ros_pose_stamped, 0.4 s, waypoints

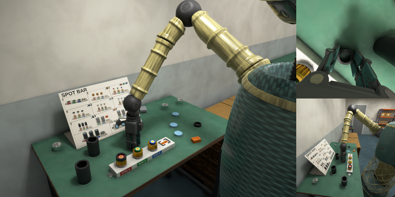R 653 -130 822, 0 0 -100, 22 -98 1, 44. Base. Camera 111 634 1496, 47 -78 -41, -86 -51 0
pose: {position: {x: 0.6526, y: -0.1302, z: 0.8222}, orientation: {x: 0.994, y: 0.111, z: 0.002, w: 0.003}}
gripper: {position: 0.0438}
base: {forward: 0.0000, left: 0.0000, turn_left: 0.000}

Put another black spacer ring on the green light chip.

pose: {position: {x: 0.6385, y: -0.1121, z: 0.8972}, orientation: {x: 0.988, y: 0.155, z: 0.004, w: 0.002}}
gripper: {position: 0.0380}
